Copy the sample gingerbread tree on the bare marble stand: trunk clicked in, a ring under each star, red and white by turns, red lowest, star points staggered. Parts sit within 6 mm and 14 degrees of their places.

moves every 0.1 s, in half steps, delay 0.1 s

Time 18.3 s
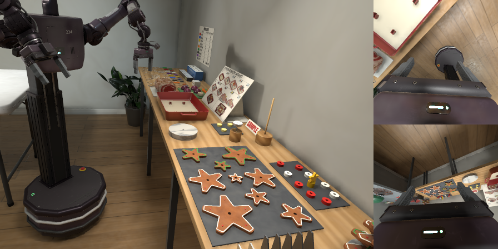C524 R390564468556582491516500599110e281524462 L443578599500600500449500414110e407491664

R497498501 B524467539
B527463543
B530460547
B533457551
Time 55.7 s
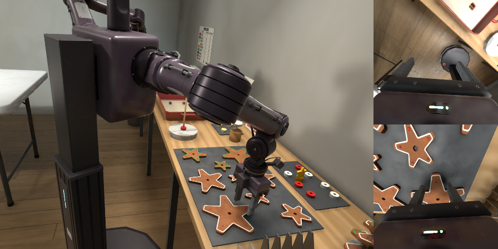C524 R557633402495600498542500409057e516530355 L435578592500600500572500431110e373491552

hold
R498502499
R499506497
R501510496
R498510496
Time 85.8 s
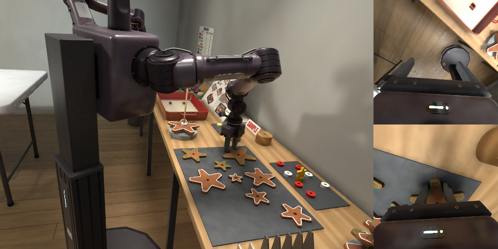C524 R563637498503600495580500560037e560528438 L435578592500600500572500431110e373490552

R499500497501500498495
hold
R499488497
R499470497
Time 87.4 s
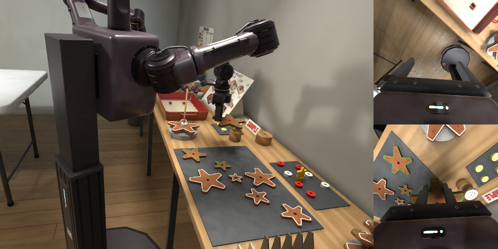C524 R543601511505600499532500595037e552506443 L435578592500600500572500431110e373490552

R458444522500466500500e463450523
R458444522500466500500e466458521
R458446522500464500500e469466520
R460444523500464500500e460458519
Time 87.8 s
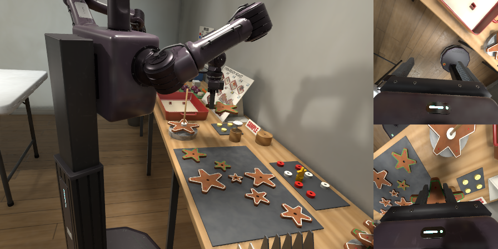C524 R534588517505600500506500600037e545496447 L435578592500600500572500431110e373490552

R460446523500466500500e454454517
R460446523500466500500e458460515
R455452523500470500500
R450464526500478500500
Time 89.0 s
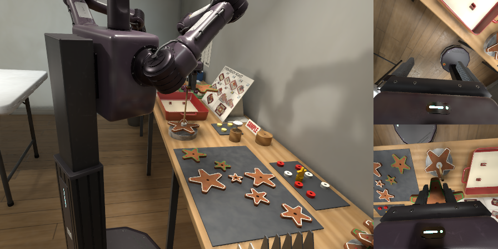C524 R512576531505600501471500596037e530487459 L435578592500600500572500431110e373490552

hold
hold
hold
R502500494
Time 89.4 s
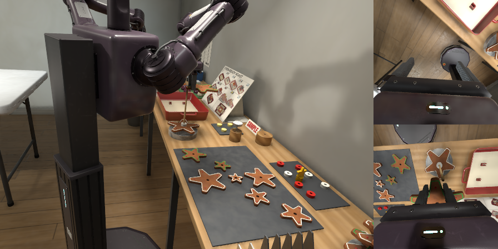C524 R512576531505600501471500596037e530487459 L435578592500600500572500431110e373490552

hold
hold
R499498497
hold
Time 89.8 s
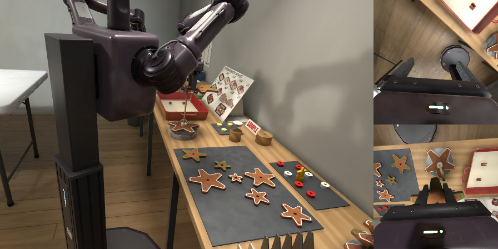C524 R512577531505600501471500596037e530487459 L435578592500600500572500431110e373490552

hold
hold
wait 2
R482498498
R463498497
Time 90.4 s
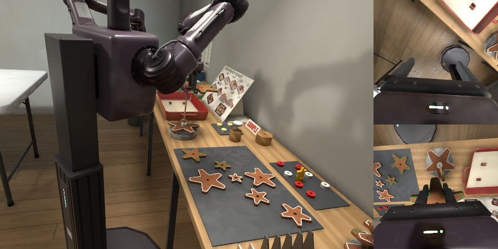C524 R511577531505600501471500596037e530487460 L435578592500600500572500431110e373490552

R449500497
R445500496
R445500496
R452500496
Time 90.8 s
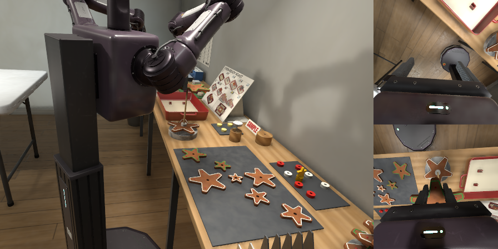C524 R499577531505600501472501596037e526487463 L435578592500600500572500431110e373490552

R469504496
R488508496
R497512498
R499512497
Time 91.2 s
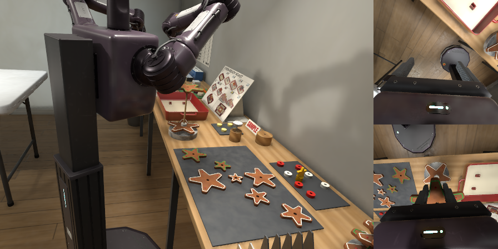C524 R495579531505600501471500596037e525488465 L435578592500600500572500431110e373490552

R501508496
hold
hold
hold
R499516497
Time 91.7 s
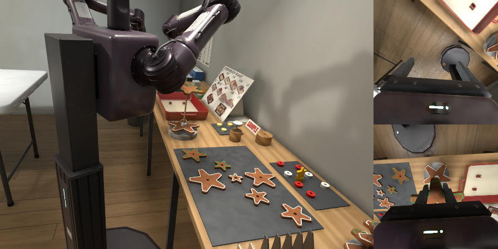C524 R495580531505600501471500596037e526489466 L435578592500600500572500431110e373490552

R499538497
R499560497
R501574498
R499580497
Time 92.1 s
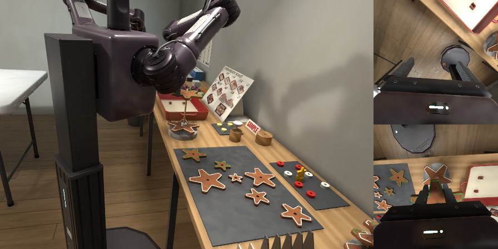C524 R495590531505600501472501596037e528495470 L435578592500600500572500431110e373490552

R501580496
R501580496
R501578496503500499500
R499576497
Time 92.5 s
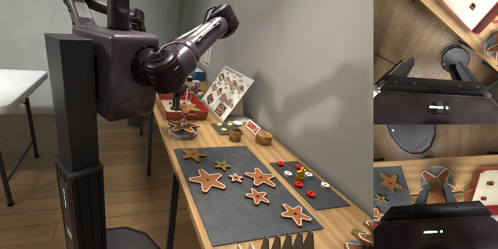C524 R495608531505600501471501596037e529504476 L435578592500600500572500431110e373490552

R499570497
R499552497
R499532497500500500514
R501514496
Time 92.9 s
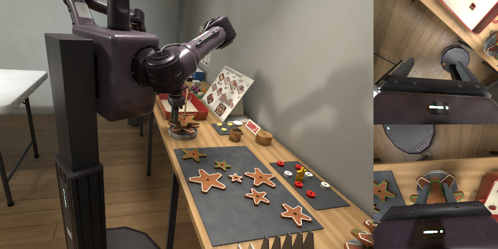C524 R495622531505600501471500596037e529511480 L435578592500600500572500431110e373490552

hold
hold
hold
hold
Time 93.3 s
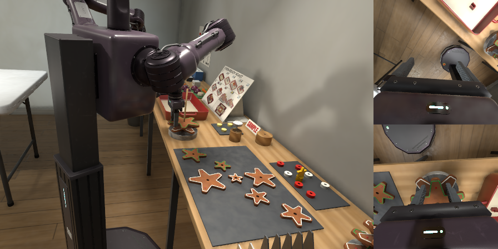C524 R495623531505600501471500596051e529511480 L435578592500600500572500431110e373490552

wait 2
R493480493
R491462482
R494458449
R500464415500500500491
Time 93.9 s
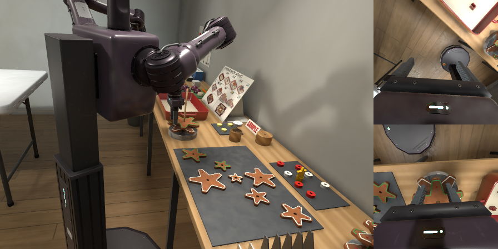C524 R494618528505600501471500596051e531507477 L435578592500600500572500431110e373490552

R515470401501504503500
R531478402498510506500
R552492417496520509500e560494420
R570504434496528512500e562504409
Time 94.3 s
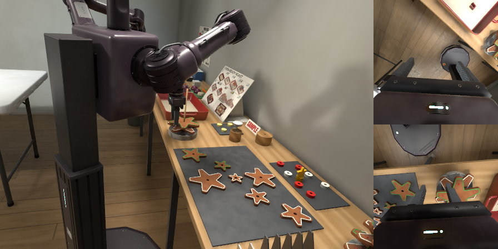C524 R498613508502600501477499597042e543503460 L435578592500600500572500431110e373490552

R578508442497532515500e561516401
R582508445497532515500e555522395
R582508445499532516500
R581508446501534516500e539544383
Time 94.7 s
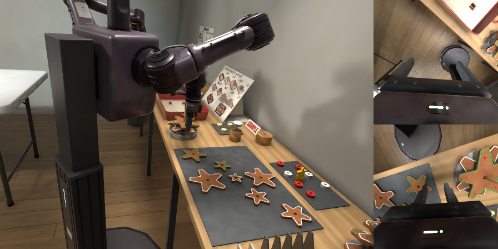C524 R515614496491600500500500600042e554507436 L435578592500600500572500431110e373490552

R581508449501534516500e532562383
R582510447501532516500e519564384
R582510447503532514500e504562391
R582508447504532512500e492550402
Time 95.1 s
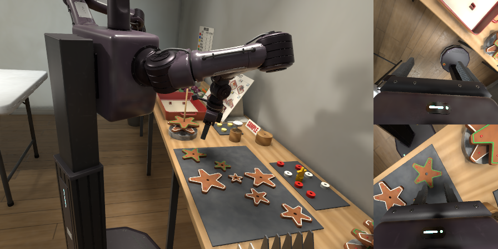C524 R533617484480598506526500597042e558521409 L435578592500600500572500431110e373490552

R582508447504532512500e485538417
R583508450505532513500e481538422
R582508452507532515500e479540435
R583508450506532512500
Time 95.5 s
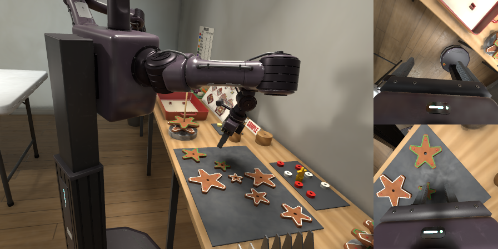C524 R551619473472595516548500587042e553530391 L435578592500600500572500431110e373490552

R584508451508534510500
R583506453509532511500
R583506453509532511500
R583506453509532511500
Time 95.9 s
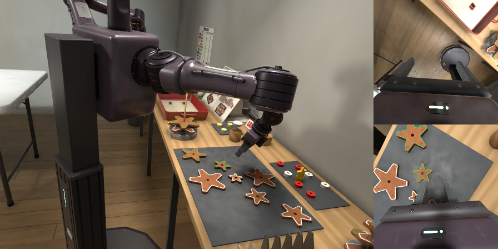C524 R570620462469590530569500573042e549534382 L435578592500600500572500431110e373490552

R583508453510532510500
R585506454512532508500
R586506452513532506500
R586506452514534507500
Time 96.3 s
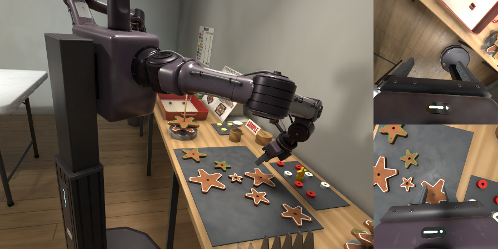C524 R588622451471585545584500554042e548536381 L435578592500600500572500431110e373490552

R584506451514534507500
R586506452513532506500
R588506454514532505500
R586508452513532502500
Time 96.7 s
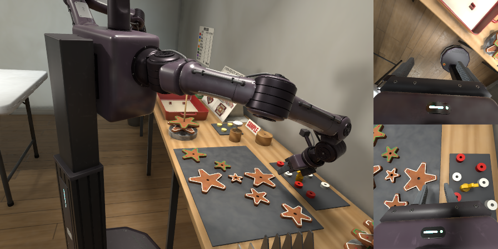C524 R608624440480578560595501531042e551538385 L435578591500600500572500431110e373490552

R579512455513530502500
R572518462512528501500e510528524
R546528476507518500500
R518534488503510499500
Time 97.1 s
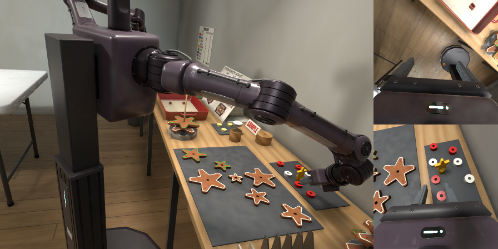C524 R625628430492571569599500511042e553544390 L435578591500600500572500431110e373490552

R504522498501504498500
hold
R496498502
hold
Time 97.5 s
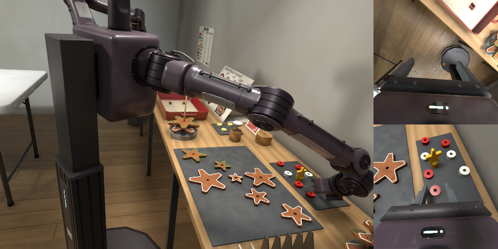C524 R626632430494571570600500508042e553546391 L435578591500600500572500431110e373490552

hold
R496504502
R492512504
R493514503
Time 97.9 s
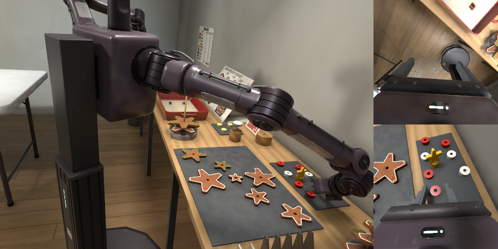C524 R626633430494571570600500508042e553547391 L435578591500600500572500431110e373490552

R497514501
R497508501
hold
hold
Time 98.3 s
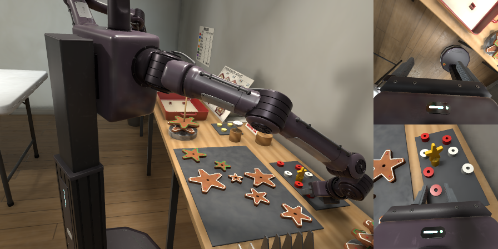C524 R625636430494571570600500508042e553548392 L435578591500600500572500431110e373490552

hold
hold
R496496502
R495494504
hold
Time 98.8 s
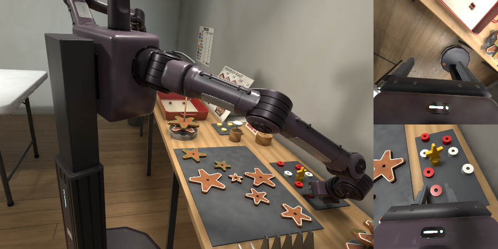C524 R625635431494571570600500508042e553548391 L435578591500600500572500431110e373490552

hold
hold
R497498501500500500482
hold
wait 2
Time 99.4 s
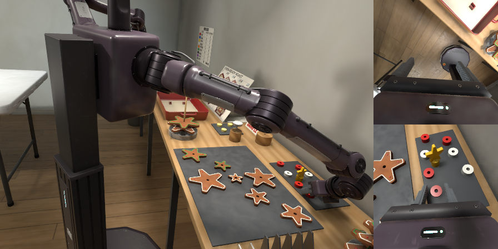C524 R625635431494571570600500508034e553548391 L435578591500600500572500431110e373490552

hold
hold
R497490501
R497470501
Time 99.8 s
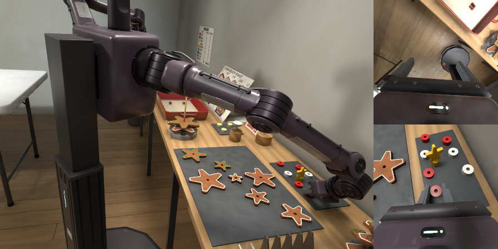C524 R625635431494571570600500508029e553547391 L435578591500600500572500431110e373490552

R489450505
R472438520500498500500
R452436538500496500500
R434446554502494501500
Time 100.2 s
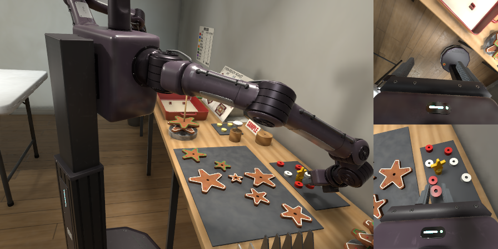C524 R620623435494571570600500509029e549539383 L435578591500600500572500431110e373490552

R423458563502492501500
R419462565500492500500
R420462567500492500500
R421462565500492500500
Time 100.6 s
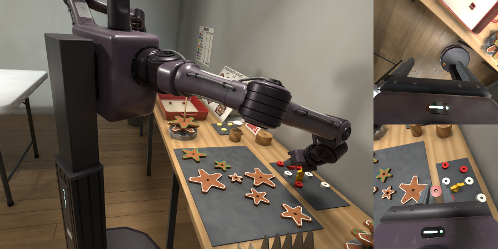C524 R604615450490571570599500515029e542539373 L435578591500600500572500431110e373490552

R421462565500494500500
R421462565502494501500
R421462565502492501500
R421462565500492500500
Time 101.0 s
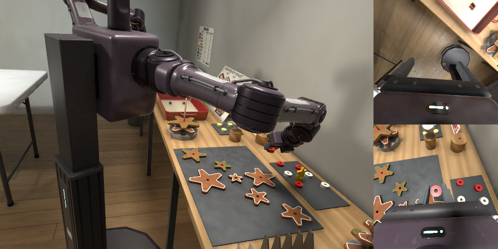C524 R587607465486571569598500520029e538539369 L435578591500600500572500431110e373490552

R421464565500494500500
R420464564502494501500
R420462564502494501500
R423462563500492500500
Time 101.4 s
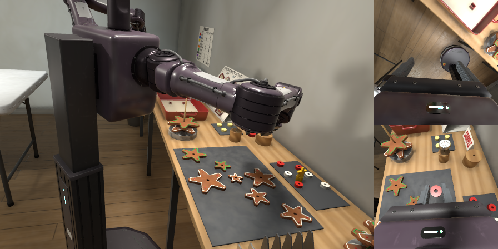C524 R570599479483571569597500524029e538538370 L435578592500600500572500431110e373490552

R421464565500492500500
R421464565500494500500
R421464565500494500500
R423462563502492501500e532480539
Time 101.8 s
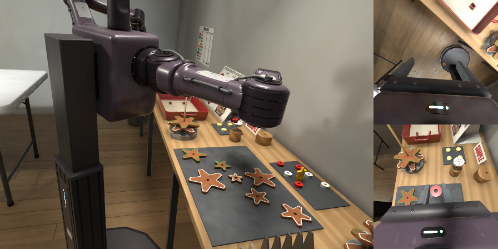C524 R554591494480571567596500529029e544537376 L435578592500600500572500431110e373490552

R421462562502492501500e533472547
R423462563501494498500
R423466563501494498500
R423464563502494501500
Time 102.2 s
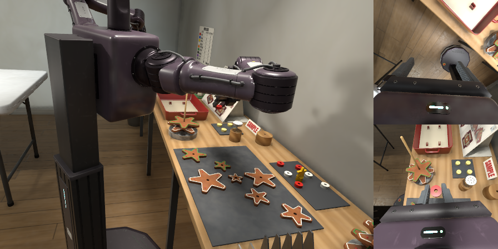C524 R537584509476571566594500534029e552531387 L435578592500600500572500431110e373490552

R421462562500492500500
R421462562500492500500e527460584
R423464563502494501500e519460588
R423464563502494501500
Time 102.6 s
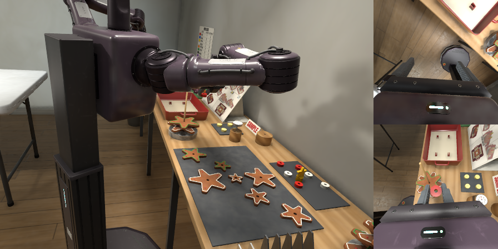C524 R520576524473571565592500539029e558523405 L435578592500600500572500431110e373490552

R429468558500494500500
R438480547
R453496536
R475510519503498499500
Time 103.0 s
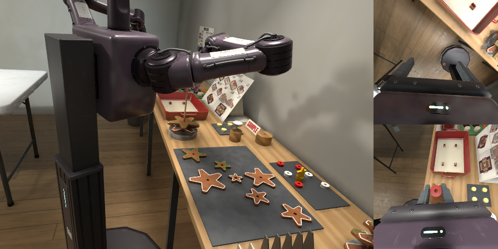C524 R507572536471571564591500541029e559517423 L435578592500600500572500431110e373490552

R489516505
R498510496
R501502496
hold
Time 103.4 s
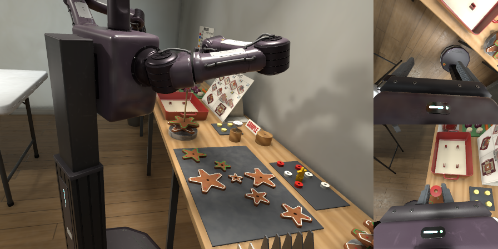C524 R506574537470571564591500542029e559519424 L435578592500600500572500431110e373490552

hold
hold
hold
R502500494
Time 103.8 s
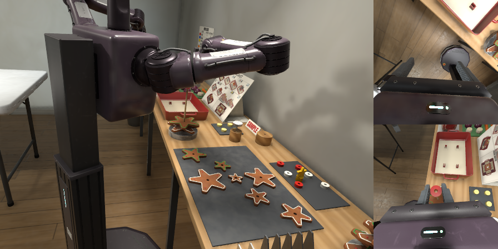C524 R506574537470571564591500542029e559519425 L435578592500600500572500431110e373490552

hold
R501500496
hold
hold
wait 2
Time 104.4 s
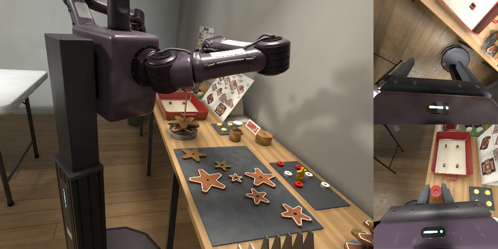C524 R506575537470571564591500542029e559519424 L435578592500600500572500431110e373490552

hold
R499500497
R498502499
R498504499
R498506499
R499504497
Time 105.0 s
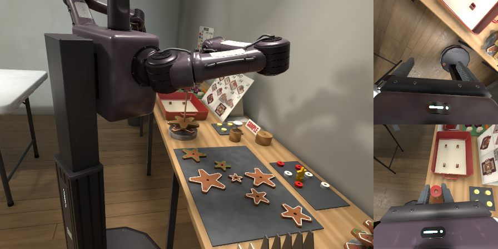C524 R506576537470571564591500542029e559519425 L435578592500600500572500431110e373490552

hold
hold
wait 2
R499504497
R499512497
